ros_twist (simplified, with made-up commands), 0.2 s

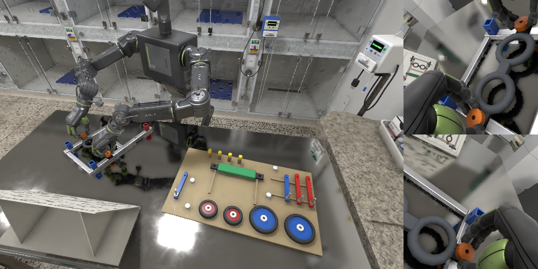R 571 -101 46, 5 -1 -100, 99 -9 5, 20, tips 15 29 124, 24 64 125, 6 64 125, -10 42 56, -22 42 51. L 583 90 45, 3 -2 -100, -78 62 -3, 19, tips 16 -30 124, 24 -64 125, 6 -64 124, -10 -42 56, -22 -42 51. Base. Camera 870 755 725, -61 -39 -69, -54 84 1

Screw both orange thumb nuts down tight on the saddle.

right_twist: {linear: {x: 0.000, y: 0.000, z: 0.000}, angular: {x: 0.01, y: 0.01, z: -1.24}}
right_gripper: {position: 0.005}
right_thumb: {thumb_x: 0.000, thumb_y: 0.000, thumb_z: 0.000}
right_index: {index_x: 0.000, index_y: 0.000, index_z: 0.000}
right_middle: {middle_x: 0.000, middle_y: 0.000, middle_z: 0.000}
right_ring: {ring_x: 0.000, ring_y: 0.000, ring_z: 0.000}
right_little: {little_x: 0.000, little_y: 0.000, little_z: 0.000}
left_twist: {linear: {x: -0.002, y: -0.003, z: -0.004}, angular: {x: -0.02, y: 0.00, z: -1.25}}
left_gripper: {position: 0.005}
left_thumb: {thumb_x: 0.000, thumb_y: 0.000, thumb_z: 0.000}
left_index: {index_x: 0.000, index_y: 0.000, index_z: 0.000}
left_middle: {middle_x: 0.000, middle_y: 0.000, middle_z: 0.000}
left_ring: {ring_x: 0.000, ring_y: 0.000, ring_z: 0.000}
left_little: {little_x: 0.000, little_y: 0.000, little_z: 0.000}
cmd_vel: {linear: {x: 0.000, y: 0.000}, angular: {z: 0.00}}
